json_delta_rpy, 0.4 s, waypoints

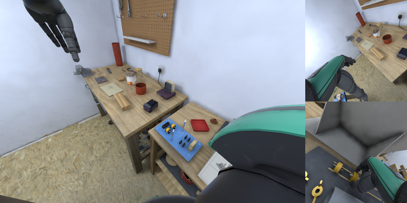R 35 -600 35, -1 0 -100, -17 98 0, 14, tips 15 27 124, 15 67 125, 6 44 66, -10 41 58, -21 41 53. L 498 -7 544, 0 0 -100, -100 0 0, 96, tips 15 12 123, 21 -106 124, 4 -106 125, -13 -107 122, -28 -104 102. Base. Head -30 38. Camera 79 -44 625, 67 -39 -62, -50 -87 0

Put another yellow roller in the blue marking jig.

{"right": {"position": {"x": 49.4, "y": 37.1, "z": 46.0}, "rotation": {"roll": -0.2, "pitch": -0.5, "yaw": -0.5}, "grip": 0.00, "thumb": {"thumb_x": 1.1, "thumb_y": 16.0, "thumb_z": -4.5}, "index": {"index_x": 2.4, "index_y": -16.0, "index_z": -4.7}, "middle": {"middle_x": 0.0, "middle_y": 0.0, "middle_z": -2.4}, "ring": {"ring_x": 0.0, "ring_y": 0.4, "ring_z": -0.9}, "little": {"little_x": 0.1, "little_y": 0.7, "little_z": -1.6}}, "left": {"position": {"x": -0.4, "y": 0.5, "z": -0.1}, "rotation": {"roll": -0.1, "pitch": -0.1, "yaw": 0.0}}, "base": {"forward": -0.1, "left": -0.1, "turn_left": 0.0}}
